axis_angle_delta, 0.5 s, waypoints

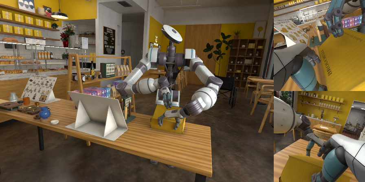R 639 42 165, 33 32 -89, 94 -15 29, 60, tips 22 16 154, 30 96 155, 6 97 155. L 770 45 60, -33 -15 -93, 6 98 -18, 80, tips 21 -8 153, 29 -108 155, 6 -108 154. Base. Camera 1881 58 530, -95 -22 -21, -23 97 4

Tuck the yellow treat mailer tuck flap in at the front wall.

right position: 0.6 0.0 -1.7; rotation: -0.13 -0.99 0.00 16.7; gripper: 3.8; thumb: 0.0 0.9 -0.1; index: 0.0 -0.4 -0.1; middle: 0.0 0.0 -0.1
left position: 0.0 0.0 0.0; rotation: -0.01 0.18 0.98 0.1; gripper: 8.0; thumb: 0.2 -0.1 0.1; index: 0.0 0.0 0.0; middle: 0.0 0.0 0.0
base: 0.0 0.0 0.0
